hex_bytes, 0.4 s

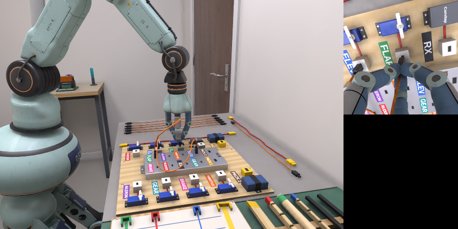R 12 304 690, 0 100 0, 84 0 -55, 0, tips 0 -7 149, 7 4 148, -8 4 147. Base. Camera 367, -1 31 95, 100 4 0

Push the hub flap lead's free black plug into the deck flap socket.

800800800800800800FFF8007F67F67FF80D7F87F280A801800800800
